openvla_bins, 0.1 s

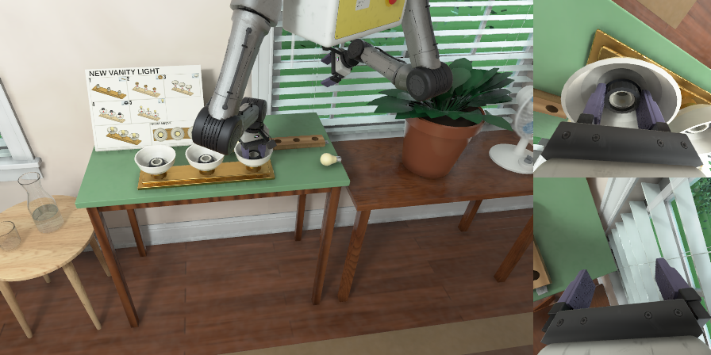R 236 -418 1541, -61 23 76, 5 -94 33, 94. L -46 -84 1357, -2 78 63, -90 25 -34, 48. Base. Camera 874, 2 -78 -63

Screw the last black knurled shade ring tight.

128 128 128 128 128 128 255 128 128 128 127 162 156 105 128 128 128
